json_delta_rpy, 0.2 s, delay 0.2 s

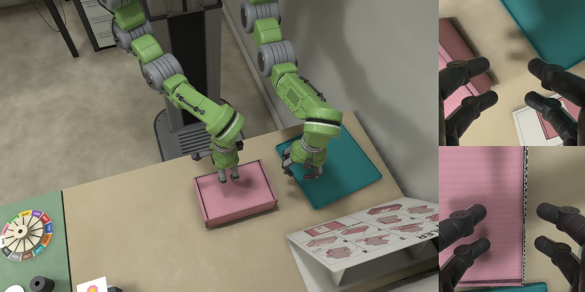R 517 -40 897, 0 0 -100, -100 0 0, 45, tips 19 -30 146, 18 31 147, -18 31 147, -18 -31 147. L 597 167 925, 0 0 -100, 50 87 0, 34, tips 18 22 146, 18 -28 146, -18 -22 146, -18 21 146. Base. Camera 925 -188 1826, -46 15 -88, 30 95 1

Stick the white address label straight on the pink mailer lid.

{"left": {"grip": 0.24}}
